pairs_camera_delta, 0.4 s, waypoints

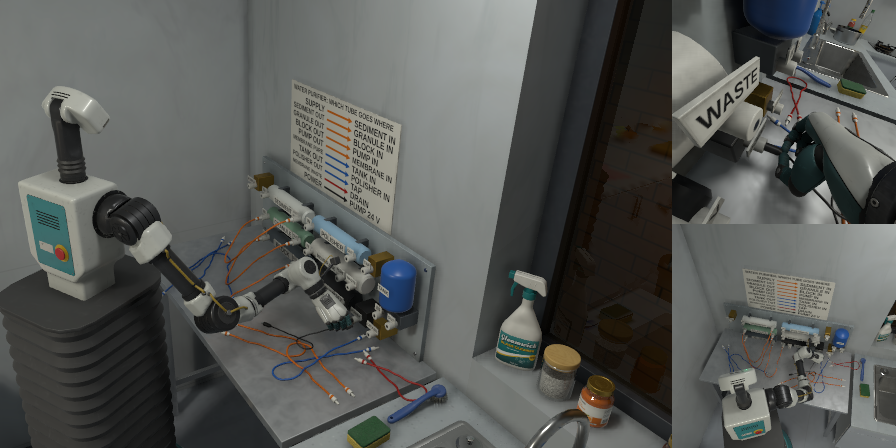R 27 318 1866, 29 74 61, 55 39 -74, 0, tips 17 39 107, 19 52 108, 7 45 63, -10 43 56, -22 42 51. Base. Camera 1970, 5 -90 -44

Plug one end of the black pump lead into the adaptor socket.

position x=+6 y=-6 z=+8 rotation rx=+0.4 ry=+0.1 rz=-0.6 grip=+1 thumb thumb_x=+2 thumb_y=+12 thumb_z=-7 index index_x=+2 index_y=-11 index_z=-7 middle middle_x=+0 middle_y=+0 middle_z=+0 ring ring_x=+0 ring_y=+0 ring_z=+0 little little_x=+1 little_y=-1 little_z=+1 | base forward=+0 left=+0 turn_left=+0.0
